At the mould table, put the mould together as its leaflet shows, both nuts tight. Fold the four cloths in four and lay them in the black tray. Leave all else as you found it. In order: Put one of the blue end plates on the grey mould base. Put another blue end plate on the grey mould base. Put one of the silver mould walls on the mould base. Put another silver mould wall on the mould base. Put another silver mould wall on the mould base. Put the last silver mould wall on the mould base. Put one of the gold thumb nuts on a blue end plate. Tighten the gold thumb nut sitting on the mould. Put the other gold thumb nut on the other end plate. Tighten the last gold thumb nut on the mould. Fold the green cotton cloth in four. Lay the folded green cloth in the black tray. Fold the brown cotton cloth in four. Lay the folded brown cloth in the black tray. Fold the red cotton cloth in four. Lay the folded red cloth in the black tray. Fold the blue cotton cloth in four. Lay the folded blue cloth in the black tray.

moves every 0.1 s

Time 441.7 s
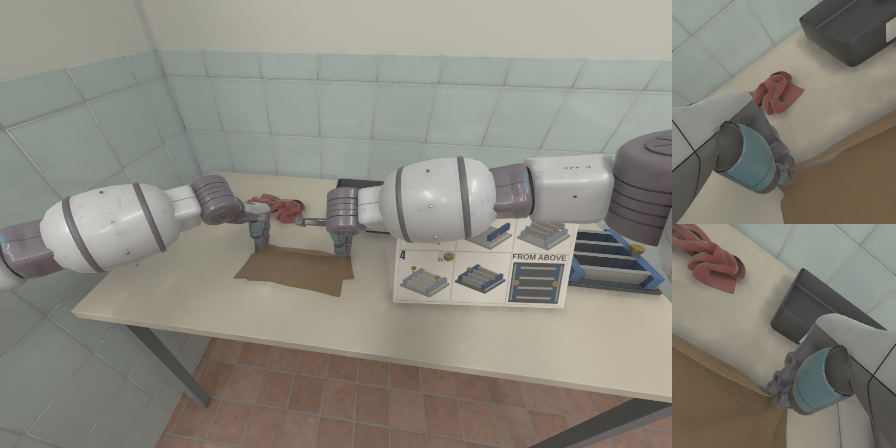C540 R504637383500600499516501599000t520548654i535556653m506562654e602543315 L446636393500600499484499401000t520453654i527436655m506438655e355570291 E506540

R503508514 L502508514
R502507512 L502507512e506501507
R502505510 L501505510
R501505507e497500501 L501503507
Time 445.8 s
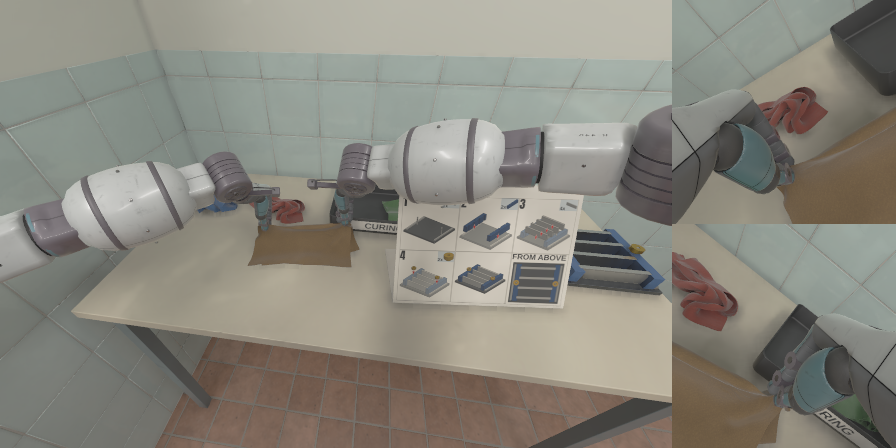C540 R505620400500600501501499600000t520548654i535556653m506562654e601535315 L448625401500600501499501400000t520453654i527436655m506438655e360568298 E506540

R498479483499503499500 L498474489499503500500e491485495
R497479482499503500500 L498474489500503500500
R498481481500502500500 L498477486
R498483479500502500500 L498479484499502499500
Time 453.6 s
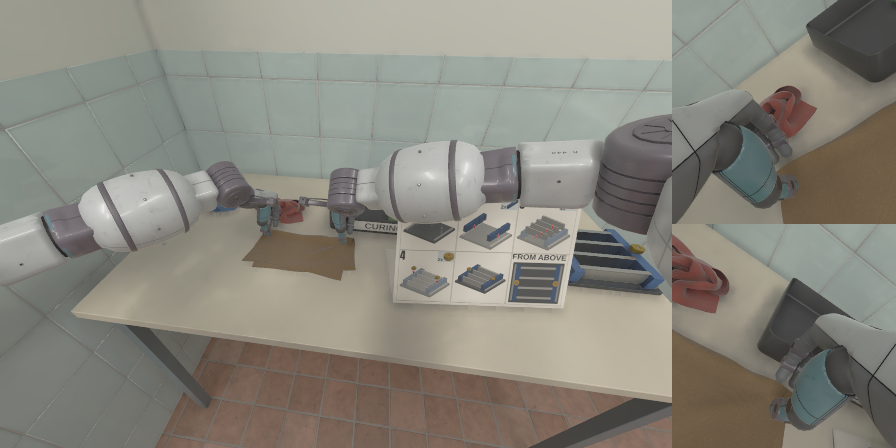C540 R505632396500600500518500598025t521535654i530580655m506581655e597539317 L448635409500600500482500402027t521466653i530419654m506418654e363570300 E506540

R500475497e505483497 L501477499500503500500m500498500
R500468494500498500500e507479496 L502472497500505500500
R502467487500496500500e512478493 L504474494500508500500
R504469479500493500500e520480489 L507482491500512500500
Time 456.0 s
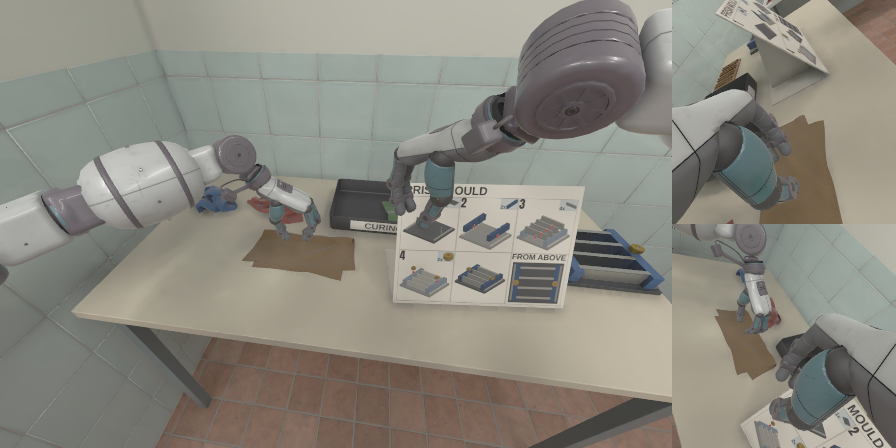C540 R533566336500600501450499586024t521535654i530580655m506580655e650509264 L474618379500600500400500493030t521468653i530417654m506417654e366566304 E506540

R512483485499495500500 L507501492499510500500
R509487488499496500500 L507500494500507500500
R506492492499497500500 L505500496500505500500
hold
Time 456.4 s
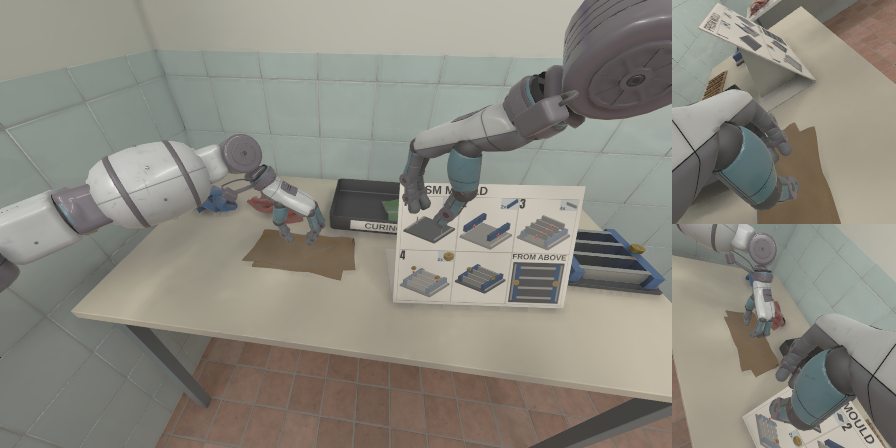C540 R536561331500600501445499583024t521535654i530580655m506580655e654509257 L476618377500600501400500503030t521468653i530417654m506417654e368567306 E506540

hold
hold
R500500500
hold
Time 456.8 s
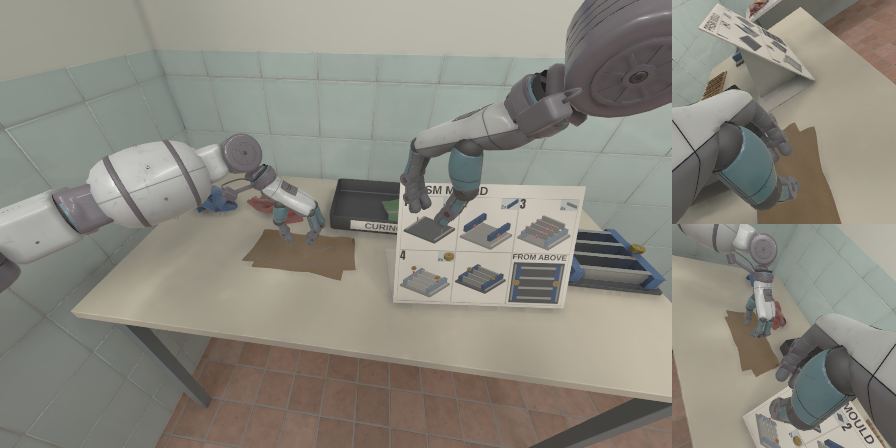C540 R536561331500600500445500583024t521535654i530580655m506580655e655509256 L476618377500600500400500503030t521468653i530417654m506417654e368567306 E506540

L503502498500501500500
L508507495502502499500
L514513492503503498500
L519516491504504498500
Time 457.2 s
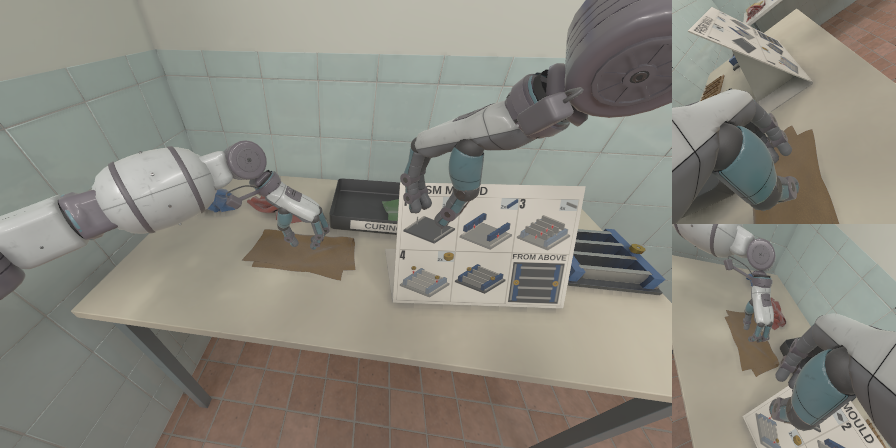C540 R536561331500600500445500583024t521535654i530580655m506580655e655509256 L480622375502600503400502506030t521468653i530417654m506417654e369569306 E506540

L523518489505505498500e506509502
L526521487506505497500e506510501
R500500500 L525522487506505497500
L522522489506505497500
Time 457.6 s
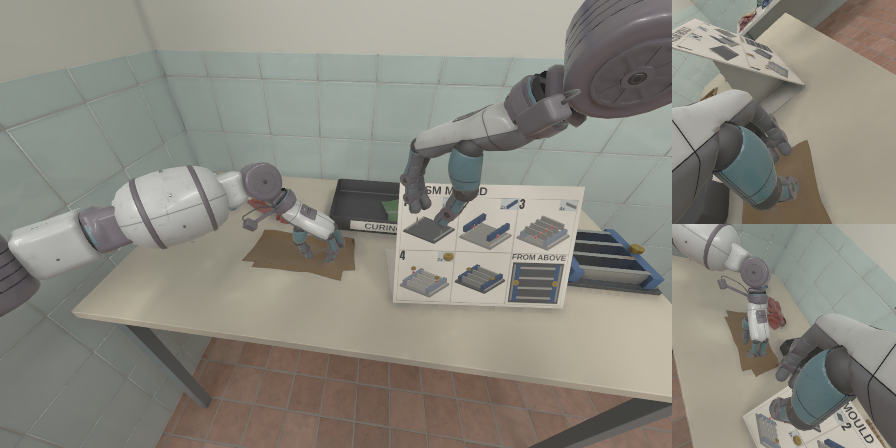C540 R536561331500600500445500583024t521535654i530580655m506580655e654510257 L490630371505599510401504513030t521468653i530417654m506417654e371573307 E506540

L517521491504504498500
L513519493
L509517495
L506515497
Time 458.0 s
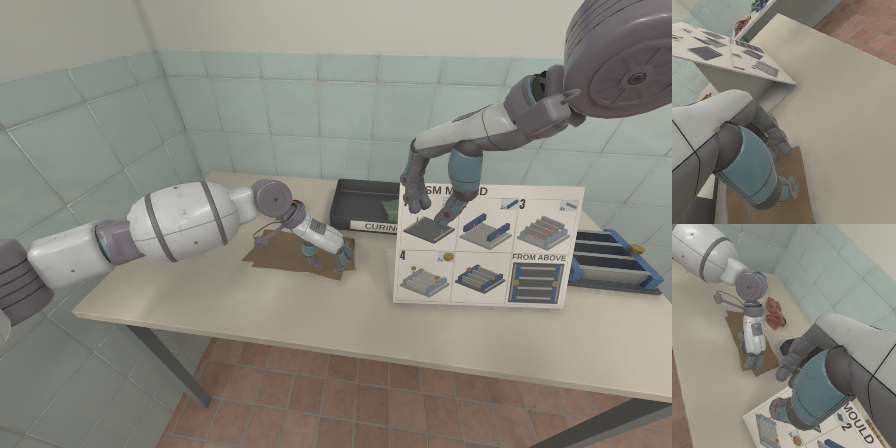C540 R536561331500600500445500583024t521535654i530580655m506580655e654509257 L495638368507599513401505516030t521468653i530417654m506417654e373578307 E506540

L503510498
L501505499
hold
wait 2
L500501500
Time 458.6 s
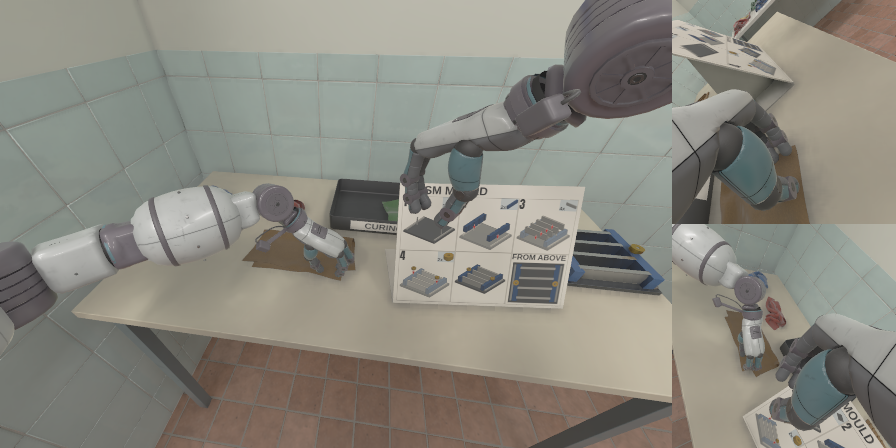C540 R536561331500600500445500583024t521535654i530580655m506580655e654510257 L496640368507599513401505516030t521468653i530417654m506417654e374580306 E506540

L500503500
L500504500
L500504500
L500503500
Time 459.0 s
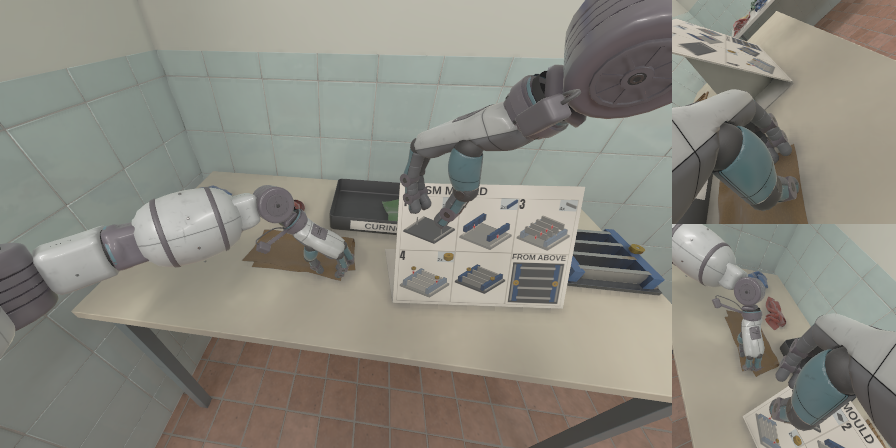C540 R536561331500600500445500583024t521535654i530580655m506580655e654510257 L496641368507599513401505516030t521468653i530417654m506417654e374580306 E506540

L500504500
Lt500500501
hold
L500504501
hold
L500504501500500499500
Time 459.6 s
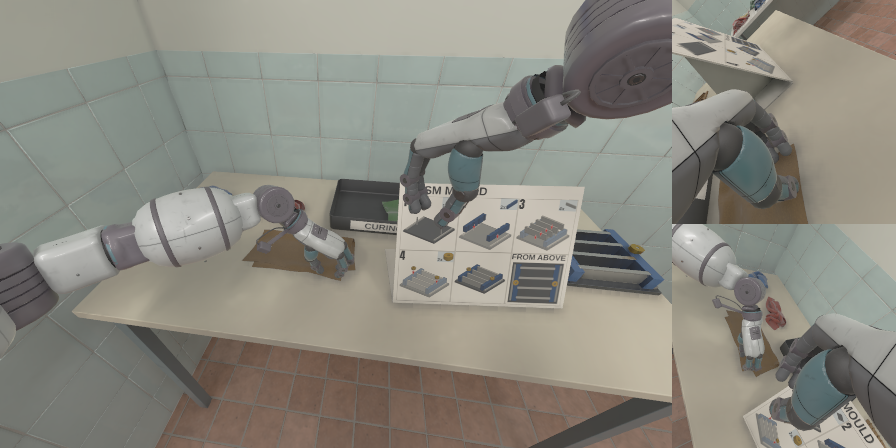C540 R536561331500600500445500583024t521535654i530580655m506580655e655510257 L496641368506599513401504515030t521467653i530417654m506417654e374580307 E506540

Lt500496500i500503500m500503500
Lt500495500i500504500m500504500
Li500504500m500504500
Lt500494500i500504500m500504500
